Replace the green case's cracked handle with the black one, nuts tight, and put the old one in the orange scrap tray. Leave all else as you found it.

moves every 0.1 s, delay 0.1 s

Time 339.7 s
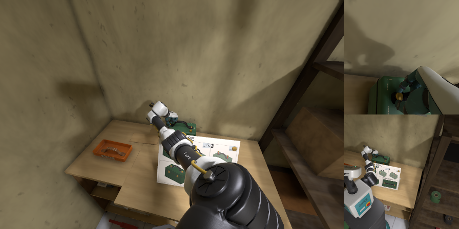C537 R494651431501600500565499576004t511533624i520559625m507545563r490543556l478542551e503597334 E446537

R500498498500471500500t500497500i500504500
R500498497500461500500t501496500i501505500
R501497498500454501500t503494500i499507500m500499505r500498503l501498502
R501497498499451501500t503496500i497506500m500499506r500497504l501497503
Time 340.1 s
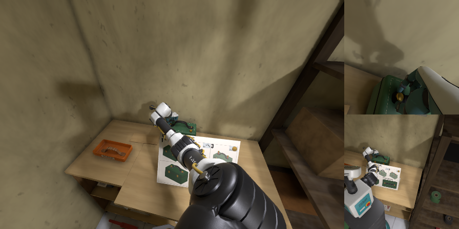C537 R494652431501600500539499592010t511529624i519562625m507545563r490543556l478542551e515603332 E446537

R500497498500450500500t503498500i497503500m500500506r500498506l500499504
R499497498500457500500t502500500i497501500m500500506l500499503
R500496499501474501500m500499505r500500503l500500502
R500496499r500500502l500500502
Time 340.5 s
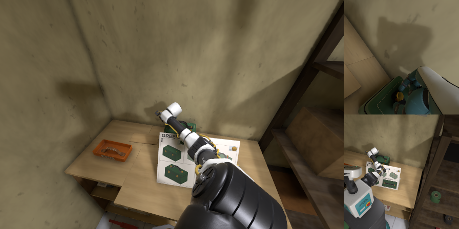C537 R494652430501600500476500597016t514526624i516568625m507544570r490540562l478540555e531602332 E446537

Rm499500502r500500502
Rr500500502l500500502
R500498499500500500500t500503500i499497500r500500503l501499503
R501499499t500507500i500493500m500500501r500500502
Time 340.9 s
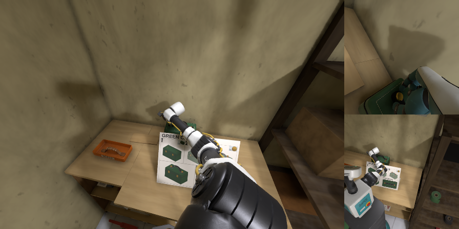C537 R494651431500600501468499595015t515526624i515568625m506544574r490540564l478539557e533601332 E446537

Rt501508498i501491498m500500499r499500500l501500501
Rt500504500i500494500m500500501r500500501
R500498498500501500500t500498500i500498500
Rt501507499i501492498m500500499r500500499
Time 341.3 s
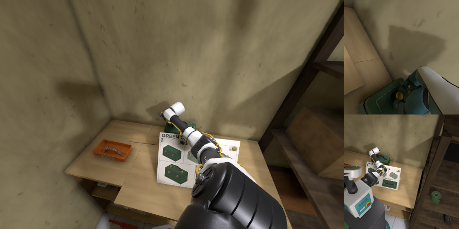C537 R494651431500600501468500595007t515531624i515562625m506543574r490540566l479539559e533601332 E446537

Rt502518494i503482493m500500497r500500497l500500498
Rt503525491i505475489
R500498498500501500500m500500497r500500497l501500497
R500498498500507500500m500500497r500500497
R500498498500515500500t501515495i503484494m500500497l501501498
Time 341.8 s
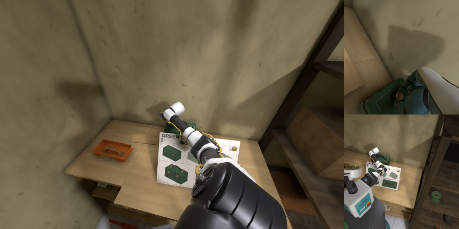C537 R494651431500600501469500595005t515532624i515560625m506544571r490540563l479539557e533601332 E446537

R500498498500520500500t501510497i502489496m500500497r500500497l500500498
R500498498500522500500m500500497l500500498
R500498499500522500500t504513496i502486495m500500497r500500497l500500498
R500498499500522500500t505516495i502483494m500500497r500501497l500501498
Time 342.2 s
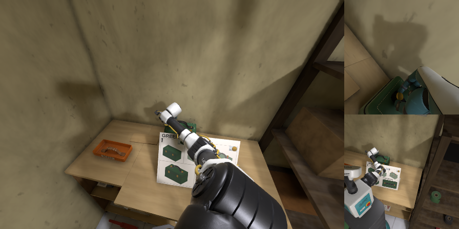C537 R494651431500600500492500600006t513532624i516560625m506544568r490540560l479539554e529604331 E446537

R501498498500522500500t506519494i503481493m500500497l500501498
R501498498500522499500t507522492i504479492m500500497r500501498
R501498498500522499500t507525491i504477490m500501498r500501499l500501499
R500498498500521499500t508526490i503477489r500501499
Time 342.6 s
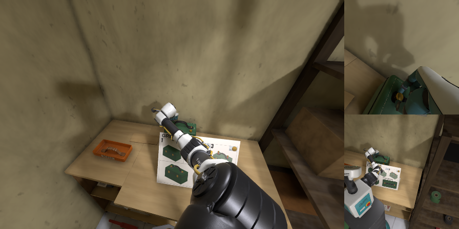C537 R494651431500600500521500598005t512532624i517559625m506544564r490541557l479540552e521604331 E446537

R500498498500492500500i501477489l500501499
Rt510525490r499501499
hold
hold
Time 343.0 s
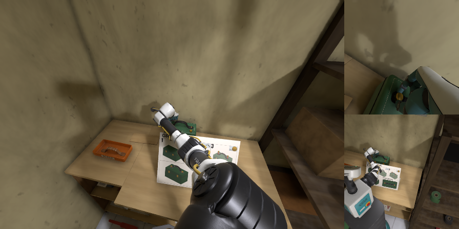C537 R494651431500600500522500597005t512532624i516559625m506545563r490542556l478542551e521604331 E446537

Rt510526490i504478491r500501499
R500498498500501500500t505514496i502488496
Rt499500500i500499500r500499500
Rt499498500i499502500r500499500
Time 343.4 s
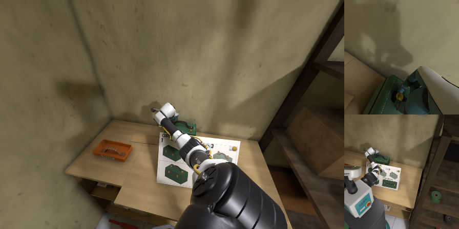C537 R494651431500600500521500598006t513532624i517560625m506545563r490543556l478542551e521604331 E446537

Rt500496500i499504500
R501495498t501494500i499506500m500500502r500499502l500499501
R501489498t503494500i499507500m500501504r500499503l500499503
R501481498t502497500i499504500m500500505r500499507l501497504
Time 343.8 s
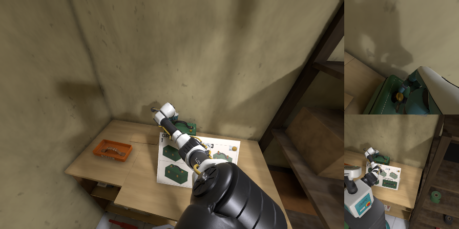C537 R494651431500600500522500598012t512528624i516564625m506545563r490542556l478541551e520604331 E446537

R500474498t502500500m500497506l501499506
R504468497500498500500m500498506l501500504
R512464496500494500500r500500502l500500502
R523470493500488500500m500501504r500500502l500500502
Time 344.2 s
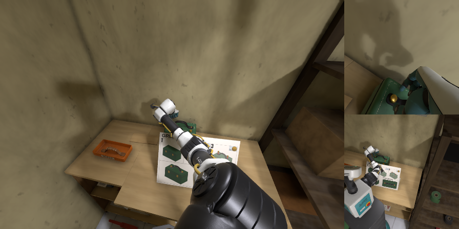C537 R494643431500600500521500598016t514525624i515568625m506543570r490540563l479539557e523603332 E446537

R532482490500480500500m500500502r500500502
R536492489500476500500m500500502r500500502
R534497489500477501500l501500501
R525498490499482501500
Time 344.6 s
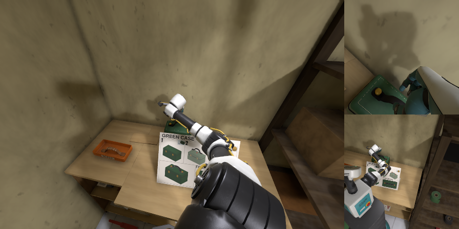C537 R505636428501600501499499600015t514525624i515568625m507543574r490540565l478539559e548595333 E446537

R513498493499489501500
hold
hold
hold
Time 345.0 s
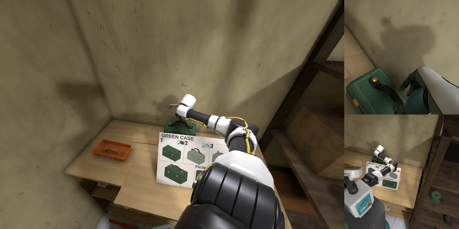C537 R511636426500600500482500598015t514525624i515568625m507543574r490540566l479539559e561580334 E446537

hold
hold
B498501497
B490504487
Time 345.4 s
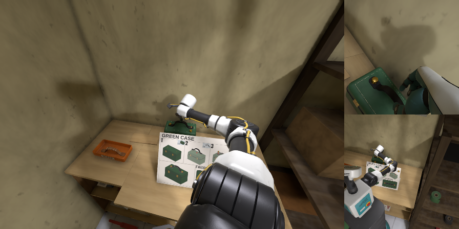C537 R511636426500600500482500598015t514525624i515568625m507543574r490540566l479539559e562580334 E446537

B481508475
B478509472
B485506481
hold
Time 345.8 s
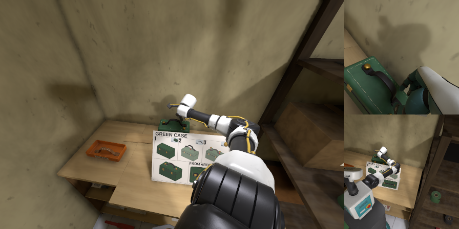C537 R512636425500600500482500598015t514525624i515568625m507543574r490540566l479539559e563579333 E446537

hold
hold
hold
hold
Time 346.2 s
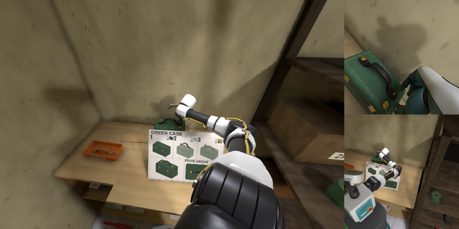C537 R511636427499600500482500598015t514525624i515568625m507543574r490540566l479539559e561582334 E446537

hold
hold
hold
hold
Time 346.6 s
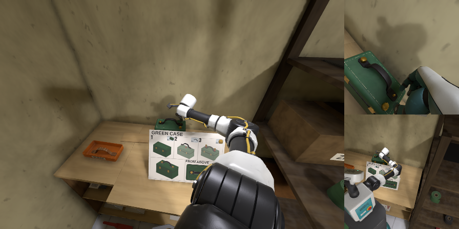C537 R511635426500600500482500598015t514525624i515568625m507543574r490540566l479539559e562580334 E446537

hold
R499505497500490500500
R500510494500481500500
R502514493500475500500
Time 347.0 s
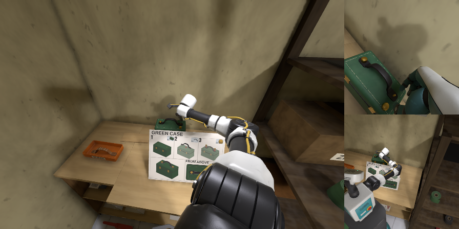C537 R511636426500600500478500598015t514525624i515568625m507543574r490540566l479539559e562580334 E446537

R502514493500474500500
R501515493500474500500
R500513494501476500500
R499508495501484500500
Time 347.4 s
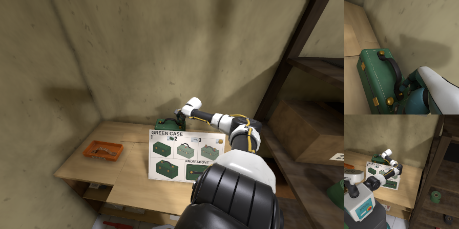C537 R512643424500600499447500585015t514525624i515568625m507543574r490540566l479539559e563578334 E446537

R499502497
hold
hold
R501506497
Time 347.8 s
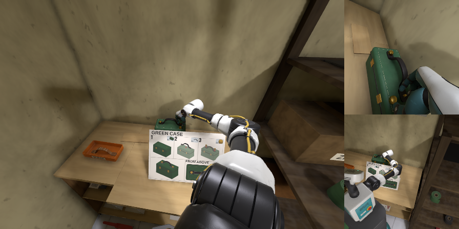C537 R512645423500600500436500576015t514525624i515568625m507543574r490540566l479539559e563579334 E446537

R501513497499499500500
R501516496
R499512497
hold
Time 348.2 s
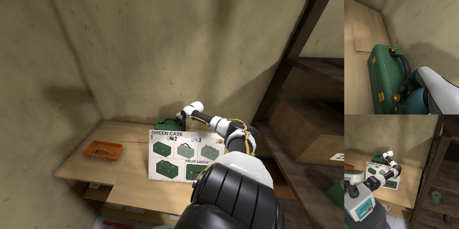C537 R512650423500600499435500576015t514525624i515568625m507543574r490540566l479539559e561583333 E446537

R499501498
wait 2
R500498498
Rt501511500i501489500
R501498499t501502500i501497500
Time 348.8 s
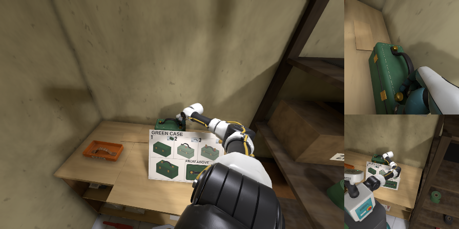C537 R512652423500600499435500576015t514525624i515568625m507543574r490540566l479539559e560585333 E446537

Rt501506499i501493498m500500497r500500497l500500498
Rt501506499i501493498
Rt500507499m500500497r500500497l500500497
Rm500500497r500500497
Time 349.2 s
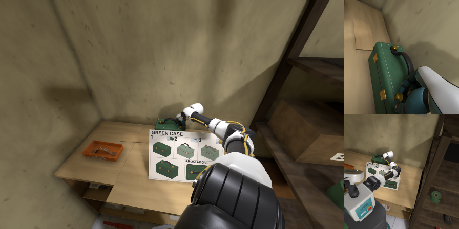C537 R513652423500600499435500576007t515531624i516562624m507543572r490540564l479539558e560585333 E446537

Rt500506498m500500497l501501498
Rt501507498i501494498m500500497r500500497l501501498
Rm500500497r500500497l500501498
Ri501493498m500500497r500501497l500500498
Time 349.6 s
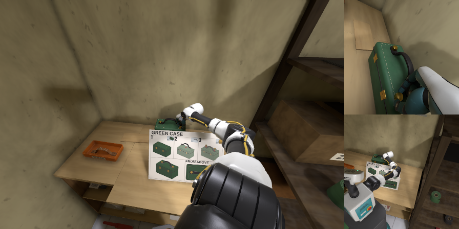C537 R512652423500600499435500576006t515532624i516561625m507543569r490540561l479540555e560585333 E446537

R499496498
R499494498t500506499m500501498l500501498
R500491499
R500489498r500501499
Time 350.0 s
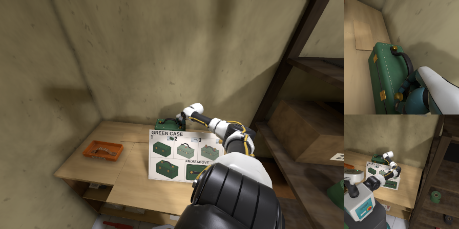C537 R512651423500600499435500576006t515532624i516561625m507543566r490541558l479540553e560585333 E446537

R500488498
R499489498
R499492498
hold
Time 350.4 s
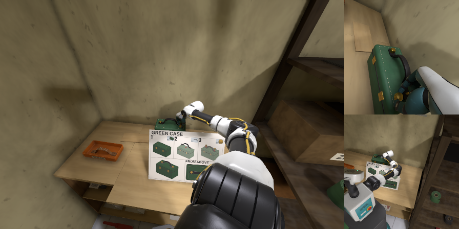C537 R512648423500600499435500576006t515531624i516561625m507544565r490542557l478541552e562581334 E446537

hold
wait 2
R500497498
R501497503
R502497512501501499500
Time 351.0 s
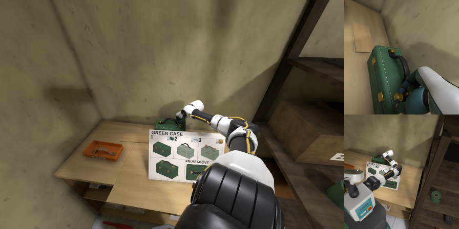C537 R512647423500600499435500576006t515531624i516561625m507544565r490542557l478541552e562580334 E446537

R502498519
R501499520
R500500517t501507498i500494499
R500500511
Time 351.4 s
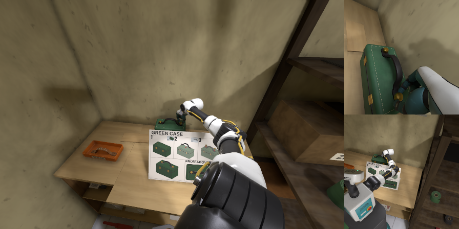C537 R513647430500600500436500577006t515531624i516561625m507544565r490542557l478541552e553587335 E446537

R500500505
R501499501501500500500
hold
R500497498
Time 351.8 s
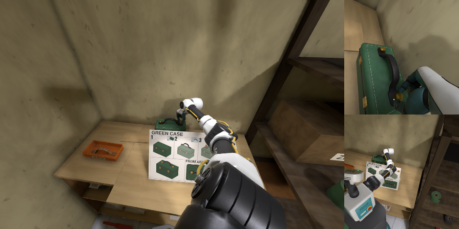C537 R513648433500600500435500576006t515532624i515562626m507544565r490542557l478541552e546589337 E446537

hold
hold
hold
R500498497500501500500
R500498497500506500500
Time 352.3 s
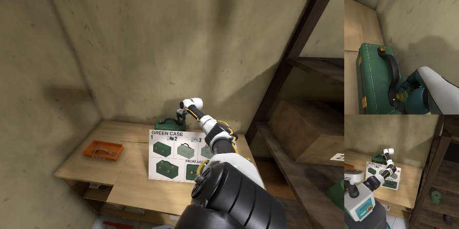C537 R513648433500600500435500576006t515532624i515562626m507544565r490542557l478541552e546589337 E446537

R500499497500512500500
R499500497500516500500
R499500498501517500500
R499500498501516500500
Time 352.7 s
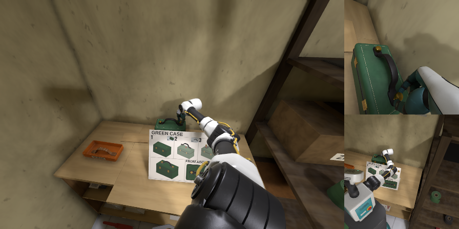C537 R513648433500600500446500584006t515532624i515562626m507544565r490542557l478541552e548590336 E446537

R500500498500516500500i501492498
R500500498500516500500
R500501498500517500500
R500501498500516500500
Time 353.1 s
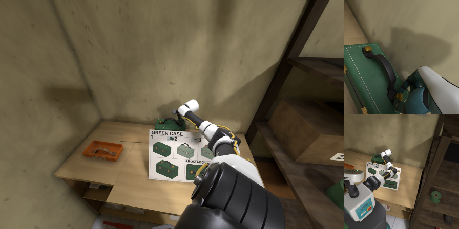C537 R513649433500600500466500594006t515532624i515561626m507544565r490542557l478541552e549593334 E446537

R500500498500516500500
R500500499500516499500
R500500499500516499500
R500500498500516500500
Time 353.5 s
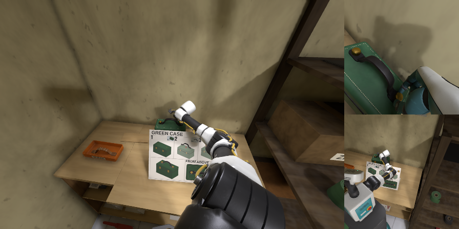C537 R513650433500600500487500599006t515531624i515561626m507544565r490542557l478541552e546596333 E446537

R500501498500515500500
R500501498500511500500
hold
hold
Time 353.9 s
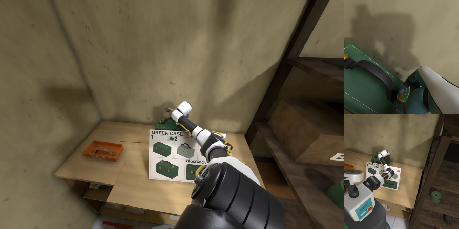C537 R514650433500600500506500600006t514531624i515560626m507544565r490542557l478541552e542599332 E446537

hold
R500500498500515499500t502511497i502490496
R500500498500530500500t502512497i502489496m500501499r499501499
R500501498500540500500t502514496i502488495
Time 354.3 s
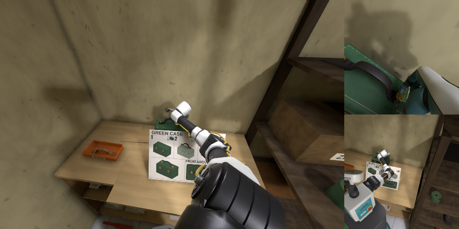C537 R514650433500600501513499599006t515531624i516560625m507544565r490542557l478541552e540600332 E446537

R500500498500541500500i502488496m500501498l500500499
R500500498500539499500
R500500498500535499500
R500500498500528499500
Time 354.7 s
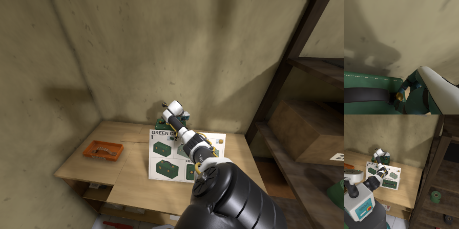C537 R514650433500600501561500579006t515531624i516560625m507545563r490543556l478541551e522600335 E446537

hold
R500500497499506500500
hold
R500500497500500500500
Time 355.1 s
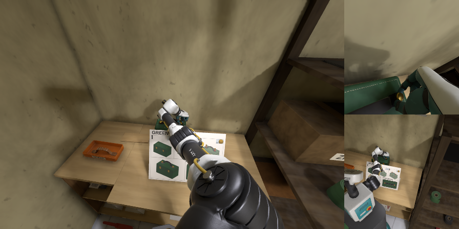C537 R514650434501600501579499561006t513532624i516560625m507545563r490543556l478541551e511594338 E446537

hold
hold
R500498498500500500500t505513496i501488496
hold
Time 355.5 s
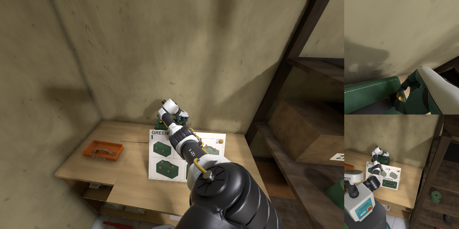C537 R514650433501600501579499561006t514532624i516560625m507545563r490543556l478541551e510594338 E446537

hold
hold
Rt503513497i502489497
R500499498t502506499i501495499
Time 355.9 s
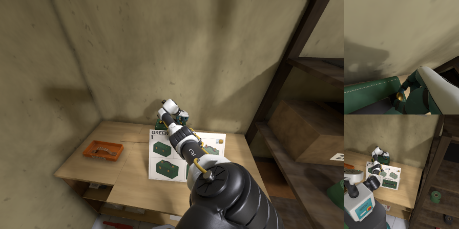C537 R514650433501600501579499561006t515532624i516560625m507545563r490543556l478541551e510594338 E446537

R500500498500497500500t500499500i500500499
R501500498499488500500t500497500i500502500
R501500498499477500500t500496500i500504500
R501499497500470500500t500496500i500503500
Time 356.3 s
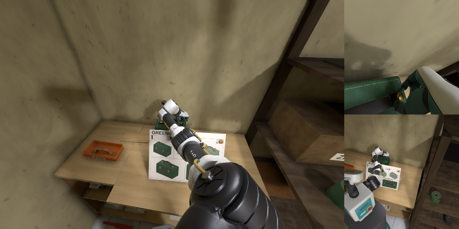C537 R514651433501600500573499568009t515530624i516562625m507545563r490543556l478541551e513595337 E446537

R501498497500466501500
R500497497500456501500t500499500i499502500m500499503r500499502l500499501
R500496498500448500500i499502500m500498507r501497504l500499503
R500497497500447500500m500498507r500498506l501497504
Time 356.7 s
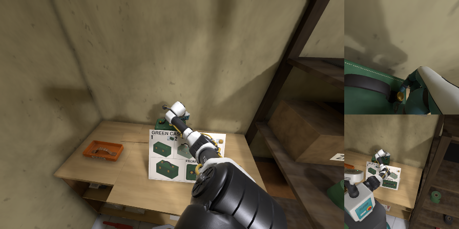C537 R514651433501600500531500595014t515527624i515565625m507545564r490542557l478541551e531601333 E446537

R500497498500451501500i500501500m500500504r500499504l501499506
R499497499500456501500m499500502l501500504
R499496499500462501500m499500502r500500502l501500503
R500497499500466501500r500500502l500500502
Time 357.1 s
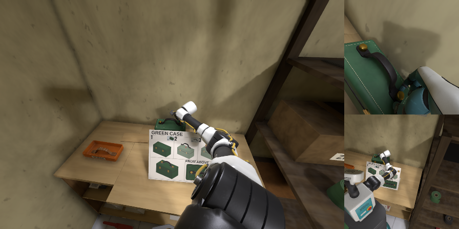C537 R513651433501600500468500595014t515527624i515567625m506543570r490540562l479539557e547595333 E446537

R501497499500468500500m500500502r500500502
R500497499501474501500m500500502r500500502l500500501
R499497498m500500502r500500502
R499497497500495500500m500500502
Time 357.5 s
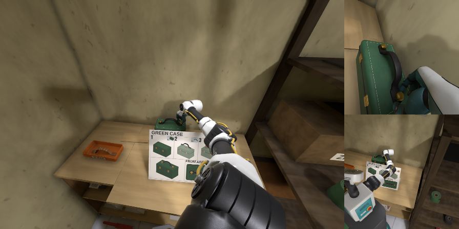C537 R514651433500600500435500576014t515527624i515567625m506543572r490540565l478539559e545590337 E446537

hold
Rm500501502
Rt500505500i500495500
R500497498i501490500
